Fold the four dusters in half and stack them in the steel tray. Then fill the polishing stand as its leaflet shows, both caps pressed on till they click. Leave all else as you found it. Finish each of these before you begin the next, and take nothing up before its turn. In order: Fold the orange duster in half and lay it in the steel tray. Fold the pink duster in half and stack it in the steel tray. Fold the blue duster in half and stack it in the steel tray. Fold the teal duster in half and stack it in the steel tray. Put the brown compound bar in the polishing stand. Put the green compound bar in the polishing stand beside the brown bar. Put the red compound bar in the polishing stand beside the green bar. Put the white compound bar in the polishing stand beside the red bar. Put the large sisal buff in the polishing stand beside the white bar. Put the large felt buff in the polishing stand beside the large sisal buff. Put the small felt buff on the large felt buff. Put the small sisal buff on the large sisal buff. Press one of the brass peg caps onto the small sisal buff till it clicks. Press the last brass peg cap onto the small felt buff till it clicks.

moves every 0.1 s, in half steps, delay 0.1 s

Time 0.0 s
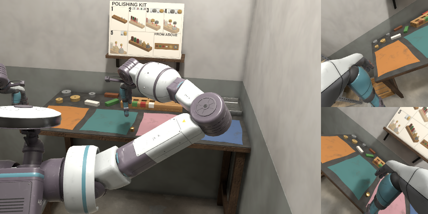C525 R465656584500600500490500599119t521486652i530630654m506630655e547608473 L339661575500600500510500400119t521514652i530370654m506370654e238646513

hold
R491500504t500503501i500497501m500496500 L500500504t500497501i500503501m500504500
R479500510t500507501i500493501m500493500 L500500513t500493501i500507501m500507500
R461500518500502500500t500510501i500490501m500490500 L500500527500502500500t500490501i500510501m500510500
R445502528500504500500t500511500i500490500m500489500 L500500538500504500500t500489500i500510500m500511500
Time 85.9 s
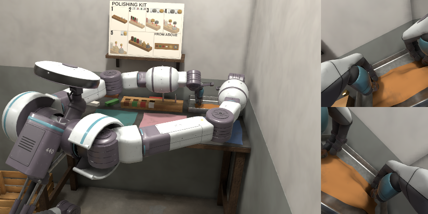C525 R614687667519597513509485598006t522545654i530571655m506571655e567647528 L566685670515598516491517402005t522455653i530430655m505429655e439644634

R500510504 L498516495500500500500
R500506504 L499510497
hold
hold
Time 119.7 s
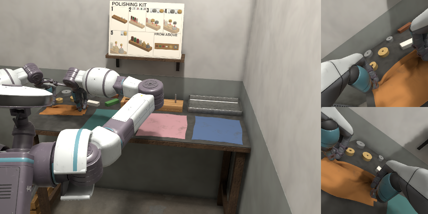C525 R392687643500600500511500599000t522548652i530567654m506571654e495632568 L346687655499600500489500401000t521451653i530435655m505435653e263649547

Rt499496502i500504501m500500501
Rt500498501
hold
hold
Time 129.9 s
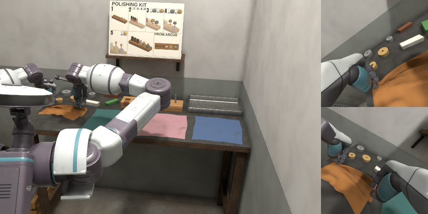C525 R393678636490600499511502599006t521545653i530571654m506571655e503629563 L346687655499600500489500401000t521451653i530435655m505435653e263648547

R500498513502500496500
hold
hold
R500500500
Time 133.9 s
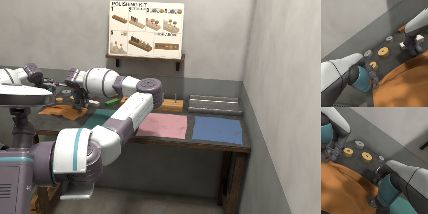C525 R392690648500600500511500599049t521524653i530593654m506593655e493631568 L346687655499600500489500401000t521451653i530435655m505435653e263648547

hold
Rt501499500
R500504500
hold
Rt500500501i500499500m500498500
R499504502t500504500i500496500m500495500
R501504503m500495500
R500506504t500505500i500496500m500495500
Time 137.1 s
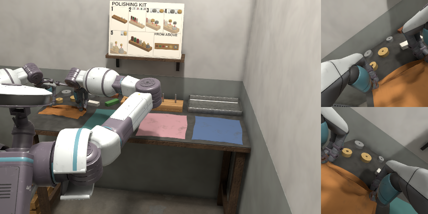C525 R393690650500600500511500599000t522537652i530556652m507557653e492631569 L346686655499600500489500401000t521451653i530435655m505435653e263648547

hold
R500502500t501520495 L500498500
R500496500 L500494500
R500488500t502520494 L500488500
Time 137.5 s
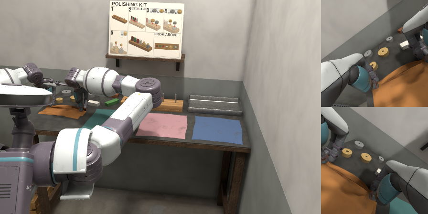C525 R392689650500600500511500599000t522538653i529557653m507557653e492631569 L346686655499600500489500401000t521451653i530435655m505435653e263648547

R500478500t502520494 L499480497
R499468497 L500474496
R498460495 L499468493
R498458495 L500466491500502500500
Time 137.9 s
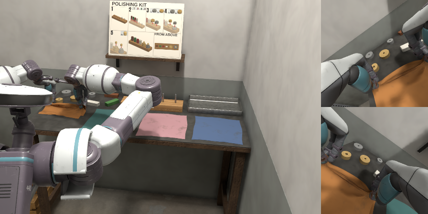C525 R392684649500600500511500599000t522539653i530557653m507557653e492628568 L346682654499600500489500401000t521451653i530435655m505435653e263646546

R498460495e499486497 L500466491
R499462493503500499500e502488496 L499466488503500499500
R500462491507500499500e505486494 L499466488505500498500e489484490
R499460488509500500500 L498466486507500499500e487482486
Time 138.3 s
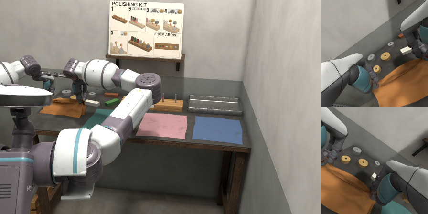C525 R392676648501600502511498599000t522539653i530557653m507557653e492625567 L346674652500600502489502401000t521451653i530435655m505435653e262644546

R498460486509500500500 L498464483510500498500
R498464486510500498500 L498466481510500498500
R498464486510500498500 L498466483510500498500
R498466481508500497500 L498466481509500500500
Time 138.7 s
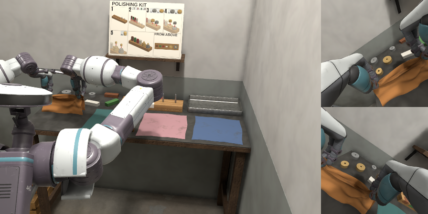C525 R392667646501600509511491599000t522539653i530557653m507557653e494620566 L346666649501600509489509401000t521451653i530435655m505435653e258641542

R499464479508500497500 L498466479509500500500
R498462479510500498500e509486491 L498466477508500497500
R498464477509500500500 L497466476508500497500
R497466476507500499500 L497466476509500500500e480486478
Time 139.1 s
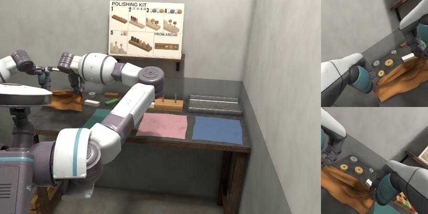C525 R391659641502599516511483598000t522539653i530558653m507557653e495616564 L345659644502599516489516402000t521451653i530435655m505435653e255640539

R496466473510500498500 L498466474509500500500
R496468473510500498500 L499466472507500499500
R498470477507500499500 L498472474507500499500
R498476481505500498500 L497476480507500499500
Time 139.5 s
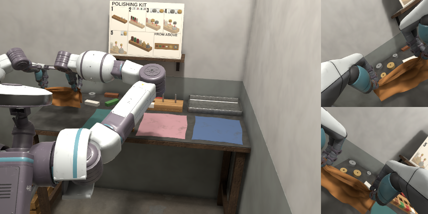C525 R391652636503597523511477597000t522539653i530558653m507557653e496612561 L344652639502597522489522403000t521451653i530435655m505435653e251637535

R498486486 L498484486
R498490490503500499500 L498490490503500499500
hold
hold
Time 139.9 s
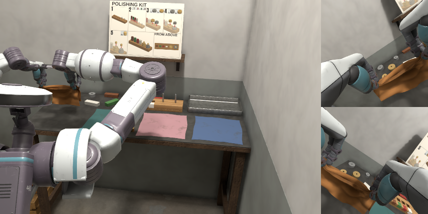C525 R390648633503596526511474596000t522539653i530558653m507557653e497610560 L344648636503597526489526404000t521451653i530435655m505435653e249637532

hold
hold
hold
hold
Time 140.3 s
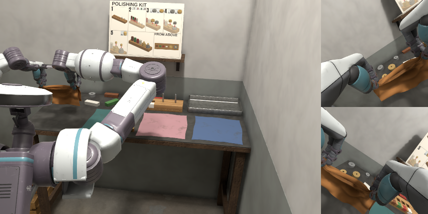C525 R390649633503597526511474596000t522539653i530558653m507557653e497610560 L344648636503597526489526404000t521451653i530435655m505435653e249637532

hold
hold
hold
hold
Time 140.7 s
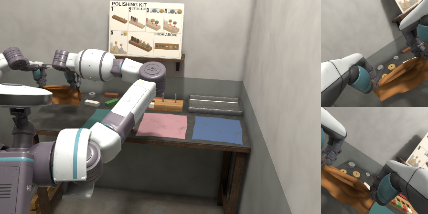C525 R390649633504597526511474596000t522539653i530558653m507557653e497610560 L344648636503597526489526404000t521451653i530435655m505435653e249637532

hold
R511500501500498500500 L510498498500498500500
R521498504500496500500 L521498498501496498500
R538498506501494498500e534514486 L536498496499494497500e519488519
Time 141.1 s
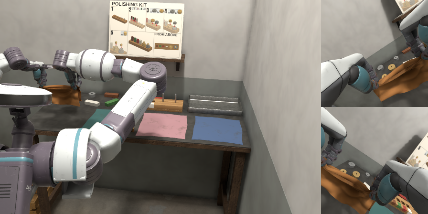C525 R392649634504597526510474596000t522539653i530558653m507557653e498610560 L345648636503597526490526404000t521451653i530435655m505435653e249637533

R547498509499490497500e544518480 L546498494499490497500e529486526
R558498510499488497500e555516472 L557496493500488496500e535486533
R564494511500486496500e558516467 L565496491500486496500e542488537
R566496511500486496500 L568496490500486496500e549484541
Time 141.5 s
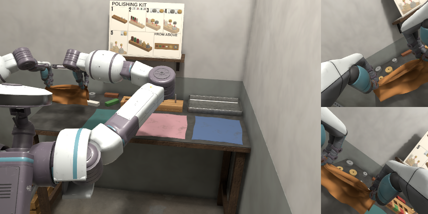C525 R402648635504597526502474597000t522539653i530558653m507557653e507613555 L356648635505597526498526403000t521451653i530435655m505435653e255634538

R566496511500486496500 L568496490500486496500e551482540
R566496511500486496500 L567496492500486496500e549482536
R563494512500486496500 L567496492500486496500
R563496512500486496500 L565496491500486496500
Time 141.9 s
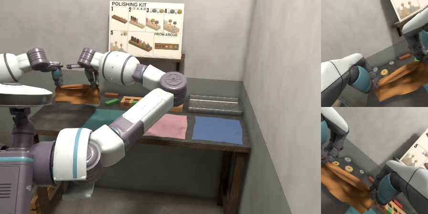C525 R417647638505596526490474596000t522539653i530558653m507557653e519616548 L370646633505596526510526404000t521451653i530435655m505435653e265631546

R563496512500486496500 L565498491500486496500
R563496512500486496500e542522466 L567496492500486496500e560484536
R562496511500486496500e539524468 L567496492500486496500e558482532
R562498511499486497500e534520468 L567496492500486496500e565484531
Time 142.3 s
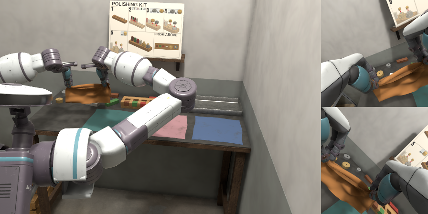C525 R430646640506596527479475595000t522539653i530558653m507557653e528620540 L385646630506596527521525405000t521451653i530435655m505435653e278628554

R562494511499486497500e533516467 L567496492500486496500e566486529
R562496511500488496500e530516468 L566496489500488496500e563490526
R560496510500488496500e526516471 L565496491501488494500e567488523
R558496510500486496500e525518473 L567496492501486494500
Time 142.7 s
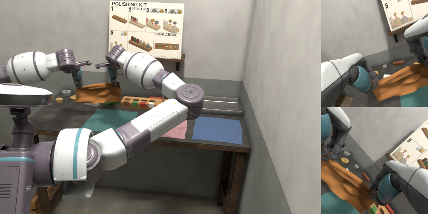C525 R444645643506596527469476592000t522540653i530558653m507557653e535624533 L399645628508596527531524408000t521451653i530435655m505435653e292625560

R560494510500486496500 L567496492500486496500
R560498510500488496500 L567498492500486496500e570478516
R560496510500488496500 L566496494500486496500e568456508
R558496510500486496500e510504485 L567494492500486496500e570460504
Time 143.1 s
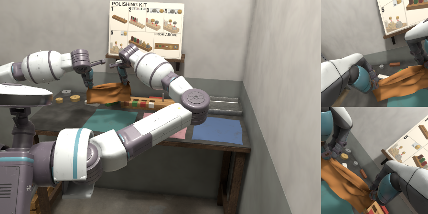C525 R457645645506596527459477589000t522540653i530558653m507557653e540627527 L414644627509596528542522412000t521451653i530435655m505435653e307622565

R556494509500486496500e515512480 L565496491500488496500e571478510
R552498509500488496500e513514484 L559498494500488496500e564492511
R545496509501490498500e511510488 L552496495502490496500e556492504
R533498506499492497500 L539500493502492496500e544492502
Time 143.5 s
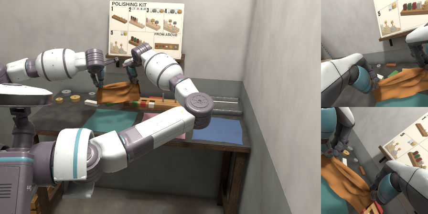C525 R468644647507596528450479584000t522540653i530558653m507557653e543629523 L428643625509595529550521416000t521451653i530435655m505435653e322616566

R523498503 L527498496e530482498
R511500501501498498500 L512498499501498498500e513488497
Le504492497
hold
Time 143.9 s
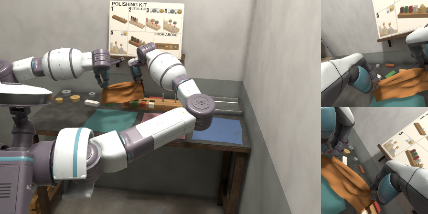C525 R473643647507596529447479582000t522540653i530558653m507557653e544630521 L432643624510595530553521418000t521451653i530435655m505435653e329614566

hold
L500498500498500499500
hold
hold
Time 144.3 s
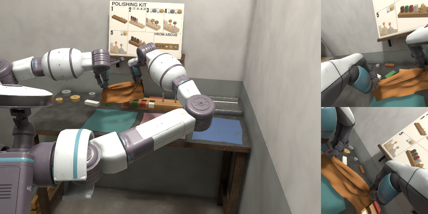C525 R473643647507596529447479583000t522540653i530558653m507557653e544631522 L432643624510595529553520418000t521451653i530435655m505435653e329614566

R500500500
hold
hold
hold
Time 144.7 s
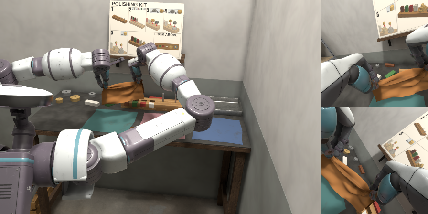C525 R473643647507596529447479583000t522540653i530558653m507557653e544631522 L432643624510595529553520418000t521451653i530435655m505435653e329614566

B501500498
B507501490
B516503478
B526505464
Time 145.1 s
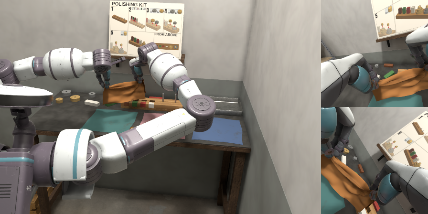C525 R476643647508595529449479583000t522540653i530558653m507557653e545631521 L436643625511595529552520417000t521451653i530435655m505435653e330614568

L502504505 B535506452
B542507442
R502502501 B547507434
B551507428
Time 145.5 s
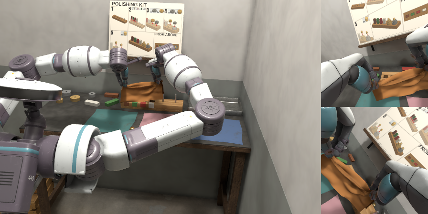C525 R505643648512596527462479590000t522540653i530558653m507557653e553631513 L462643632515595527539520410000t521451653i530435655m505435653e347614589

B553507425
B554507424
B553507426
B550507430
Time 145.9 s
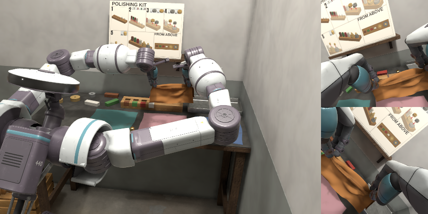C525 R549643640518596524484479596000t522540653i530558653m507557653e565631498 L503643634521595523517520403000t521451653i530435655m505435653e380614617

B544507437
B538506446
B530505457
B522504469
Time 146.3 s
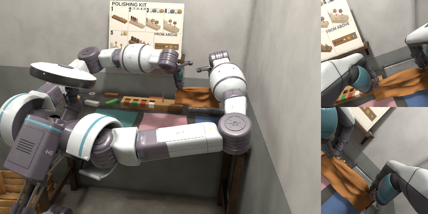C525 R581643626521596520501479598000t521540653i530558653m507557653e572631483 L535643629524595519500520402000t521451653i530435655m505435653e413614635

B513502482
hold
hold
hold
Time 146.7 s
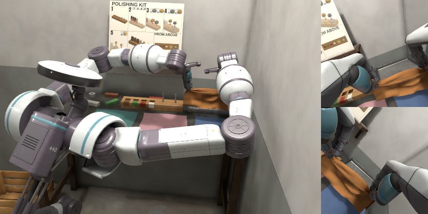C525 R589644622522596519506479598000t521540653i530558653m507557653e574631478 L543644627525595518495520402000t521451653i530435655m505435653e425614640

hold
hold
hold
R506500505 L506500505
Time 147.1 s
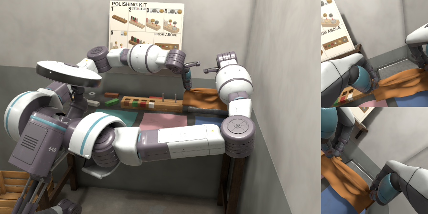C525 R589643622522596519506479598000t521540653i530558653m507557653e573631478 L543643627525595518495520402000t521451653i530435655m505435653e425614640

R513498514503500499500 L511498513503500499500
R522500523504500500500 L522500523504500500500
R530502529504500500500 L529500531505498498500
R535502536507500499500 L534500538507498499500
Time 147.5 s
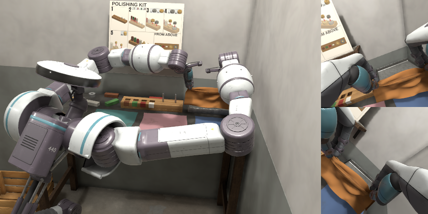C525 R592643625522595521506477597000t521540653i530558653m507557653e574630480 L546643630525595520495522402000t521451653i530435655m505435653e426614639

R537500542507500499500 L534502542507500499500e514496489
R534500544507500499500 L533500546508500497500
R530500547508498497500e501504537 L530498547508500497500
R527502548510498498500e502510539 L526500549510498498500
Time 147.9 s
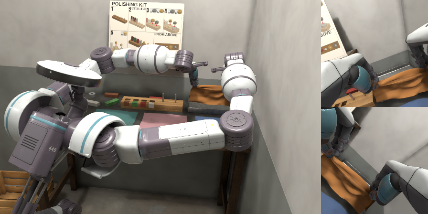C525 R600643635523594525505473596000t521540653i530558653m507557653e574630487 L554643640526593525496527404000t521451653i530435655m505435653e429614637

R526504549510500498500 L524502550510498498500
R524502550510500498500 L524502550511498497500
R520500553513498497500 L521500551513498497500e507500495
R520502553513498497500e496510538 L519502555513498497500e510498494
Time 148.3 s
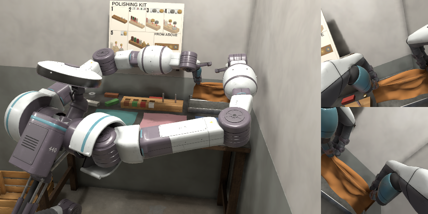C525 R605644646523592532504467594000t521540653i530558653m507557653e574631495 L559643651526591532498533406000t521451653i530435655m505435653e432615636

R519504555513498497500 L518502557513498497500e506502496
R519508555513498497500 L516508556513498497500
R515504555513498497500 L515506555513498497500
R509506552512498499500 L509508552512498499500e509526505
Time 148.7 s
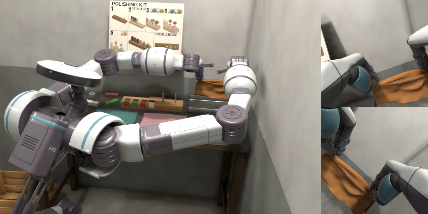C525 R609644658524589540502458591000t521540653i530558653m507557653e573633504 L563644663526588540500541409000t521451653i530435655m505435653e434616634

R507508551512498499500 L507508551510498498500
R508516549510498498500 L506516550510498498500e503532508
R507520548510498498500 L507522548510498498500
R505530547510498498500 L505530547510498498500
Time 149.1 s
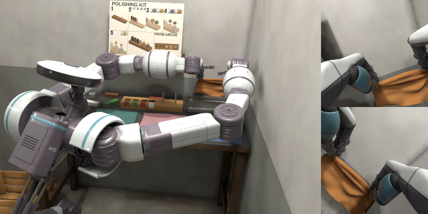C525 R611646669523585547500452588000t521540653i530558653m507557653e572635513 L565647674526585547502548412000t521451653i530435655m505435653e435621635

R506538546510498498500 L504536545510498498500e504540509
R506538541510500498500 L503538542510498498500e503548511
R504534536508500497500 L504536536508498497500e505540507
R503524524507498499500 L502524526507498499500
